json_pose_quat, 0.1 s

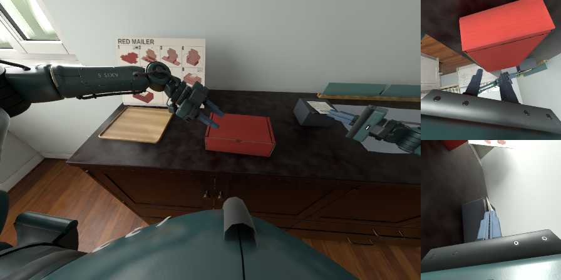R 614 -377 90, 69 72 -11, 17 0 99, 0. L 472 44 120, 0 -80 -60, 90 -26 35, 36. Base. Head 9 46. Camera 109 12 400, 69 10 -72, 15 -99 0
{"right": {"position": [0.614, -0.377, 0.090], "rotation": [0.209, 0.320, 0.674, 0.632], "gripper": 0.000}, "left": {"position": [0.472, 0.044, 0.120], "rotation": [0.381, 0.758, 0.473, -0.236], "gripper": 0.036}, "base": [0.000, 0.000, 0.000], "head": [0.150, 0.801]}

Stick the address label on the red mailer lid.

{"right": {"position": [0.609, -0.377, 0.104], "rotation": [0.211, 0.320, 0.674, 0.631]}, "left": {"position": [0.488, 0.029, 0.126], "rotation": [0.318, 0.860, 0.362, -0.169]}, "head": [0.153, 0.800]}
